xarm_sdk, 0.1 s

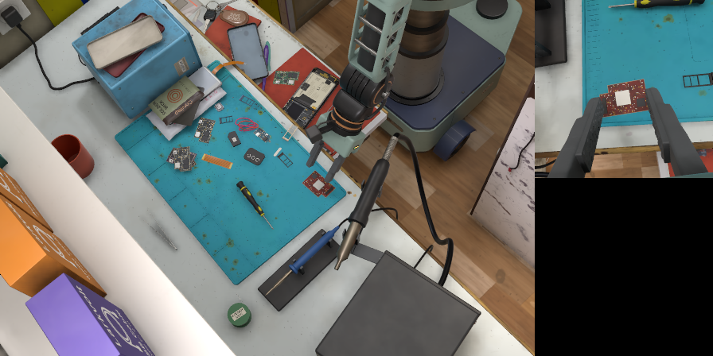R 592 230 827, 61 2 -79, 3 -100 0, 40. Camera 918 658 2048, -18 -37 -91, -73 67 -12
arm.set_servo_cartesian([591.9, 229.6, 827.5, -179.8, -37.7, 1.7])
arm.set_gripper_position(425)

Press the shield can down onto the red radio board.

arm.set_servo_cartesian([571.6, 222.7, 855.0, -179.9, -37.0, 1.8])
arm.set_gripper_position(850)
